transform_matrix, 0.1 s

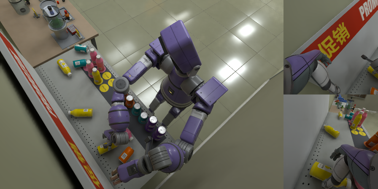R 564 -14 91, 39 17 -90, -22 -94 -27, 76, tips 14 2 124, 21 92 126, 4 92 125, -12 92 122. L 578 197 400, 16 -1 -99, -93 33 -15, 77, tips 15 -1 125, 21 -93 125, 4 -92 125, -13 -93 121. Base. Camera 572 218 1214, -32 -28 -90, -77 64 7
right matrix: 0.892 -0.223 0.393 0.564 -0.308 -0.937 0.166 -0.014 0.331 -0.270 -0.904 0.091; gripper: 0.076; thumb: 0.014 0.002 0.124; index: 0.021 0.092 0.126; middle: 0.004 0.092 0.125; ring: -0.012 0.092 0.122
left matrix: -0.327 -0.932 0.156 0.578 -0.944 0.330 -0.008 0.197 -0.044 -0.149 -0.988 0.400; gripper: 0.077; thumb: 0.015 -0.001 0.125; index: 0.021 -0.093 0.125; middle: 0.004 -0.092 0.125; ring: -0.013 -0.093 0.121
base: 0.000 0.000 0.000

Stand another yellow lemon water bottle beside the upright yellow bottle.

right matrix: 0.892 -0.224 0.393 0.565 -0.309 -0.936 0.167 -0.013 0.331 -0.271 -0.904 0.087; thumb: 0.015 0.001 0.124; middle: 0.004 0.093 0.125; ring: -0.012 0.093 0.122
left matrix: -0.327 -0.932 0.155 0.578 -0.944 0.330 -0.008 0.198 -0.044 -0.149 -0.988 0.400; middle: 0.004 -0.092 0.126; ring: -0.013 -0.092 0.121
